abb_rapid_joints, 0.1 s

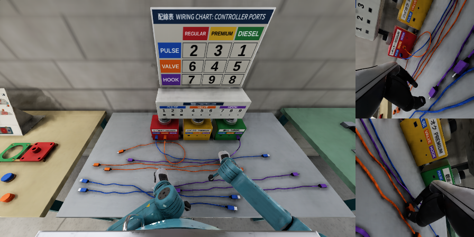R joints 3 26 -34 106 -21 -74 36, 394 -268 14, 0 -42 -91, 100 -1 0, 1, tips 16 35 123, 16 60 124, 7 43 72. L joints 3 10 -61 113 -41 -104 46, 282 98 62, -3 42 -91, -100 -7 0, 16, tips 16 -25 124, 15 -69 125, 7 -44 74. Torso joints 405. Base. Head 0 46. Camera 119 0 662, 69 0 -72, 0 -100 0
T_ROB_R: MoveAbsJ [2.7,26.0,-34.1,105.6,-20.6,-73.9,35.7], vmax, fine, tool0;
T_ROB_R: g_MoveTo 1.2;
T_ROB_R: Set_thumb [15.6,35.3,123.2];
T_ROB_R: Set_index [15.7,59.7,124.5];
T_ROB_R: Set_middle [6.8,43.4,71.7];
T_ROB_L: MoveAbsJ [2.6,9.6,-60.6,113.4,-40.9,-104.0,45.5], vmax, fine, tool0;
T_ROB_L: g_MoveTo 15.9;
T_ROB_L: Set_thumb [15.6,-25.4,124.3];
T_ROB_L: Set_index [15.1,-68.9,125.3];
T_ROB_L: Set_middle [6.7,-43.6,73.9];
Set_torso [404.7];
Set_base [0.0,0.0,0.0];
Set_head [0.0,46.0];

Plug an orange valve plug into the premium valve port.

T_ROB_R: g_MoveTo 0.0;
T_ROB_R: Set_thumb [16.5,47.1,119.5];
T_ROB_R: Set_index [17.7,47.7,120.5];
T_ROB_R: Set_middle [6.7,43.4,69.6];
T_ROB_L: g_MoveTo 15.4;
T_ROB_L: Set_thumb [16.1,-26.0,124.3];
T_ROB_L: Set_index [15.0,-68.5,125.2];
T_ROB_L: Set_middle [6.6,-42.9,73.6];
